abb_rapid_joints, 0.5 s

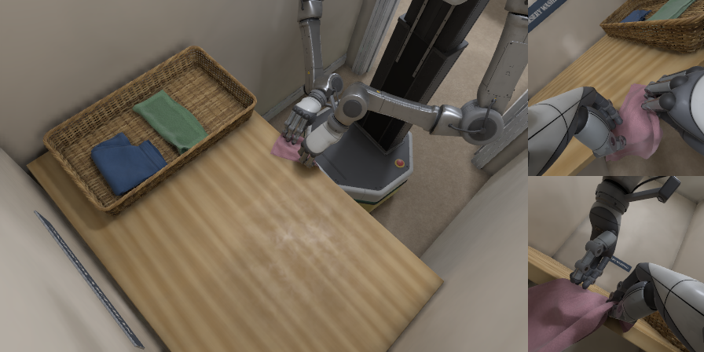R joints 19 16 -77 62 -89 -58 138, 535 32 13, 75 25 -61, 61 12 79, 0, tips 17 41 136, 26 54 136, 6 54 137, -11 52 132. L joints 16 25 -54 101 1 -72 62, 526 114 25, -11 -2 -99, -99 1 11, 21, tips 16 -32 134, 25 -69 135, 6 -70 135, -12 -70 131. Torso joints 893. Base. Camera 1070 496 1089, -31 -34 -89, -80 60 6
T_ROB_R: MoveAbsJ [19.4,16.0,-76.8,61.6,-89.0,-58.1,138.1], vmax, fine, tool0;
T_ROB_R: g_MoveTo 0.0;
T_ROB_R: Set_thumb [16.8,40.8,135.6];
T_ROB_R: Set_index [26.3,53.7,135.5];
T_ROB_R: Set_middle [6.4,54.3,137.2];
T_ROB_R: Set_ring [-11.2,51.8,131.6];
T_ROB_L: MoveAbsJ [15.8,25.4,-53.6,101.4,1.0,-72.2,62.1], vmax, fine, tool0;
T_ROB_L: g_MoveTo 21.1;
T_ROB_L: Set_thumb [15.6,-32.1,133.8];
T_ROB_L: Set_index [24.7,-69.2,135.2];
T_ROB_L: Set_middle [6.1,-69.6,135.2];
T_ROB_L: Set_ring [-11.5,-70.2,131.3];
Set_torso [892.5];
Set_base [0.0,0.0,0.0];

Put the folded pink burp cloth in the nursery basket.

T_ROB_R: MoveAbsJ [19.5,15.9,-76.8,61.5,-89.0,-58.1,138.2], vmax, fine, tool0;
T_ROB_R: Set_thumb [18.7,53.2,131.7];
T_ROB_R: Set_index [23.9,46.4,133.5];
T_ROB_R: Set_middle [6.0,47.6,134.1];
T_ROB_R: Set_ring [-11.2,51.9,131.6];
T_ROB_L: MoveAbsJ [15.6,25.0,-53.8,100.1,0.4,-71.0,62.2], vmax, fine, tool0;
T_ROB_L: g_MoveTo 21.2;
T_ROB_L: Set_thumb [15.3,-31.5,134.0];
T_ROB_L: Set_index [24.6,-69.5,135.1];
T_ROB_L: Set_middle [6.1,-70.0,135.3];
T_ROB_L: Set_ring [-11.5,-70.7,131.3];
Set_base [0.1,0.0,0.0];
